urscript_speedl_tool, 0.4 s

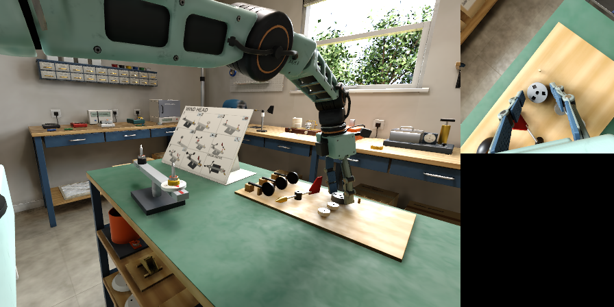R 334 256 615, 24 97 2, 15 -1 -99, 64. Base. Camera 294, 1 23 97, 100 -2 0

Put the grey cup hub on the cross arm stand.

speedl(in_tool([-0.002, 0.000, 0.002, 0.00, 0.00, 0.00]), a=5)
rq_move(188)
set_base([0.000, 0.000, 0.000])
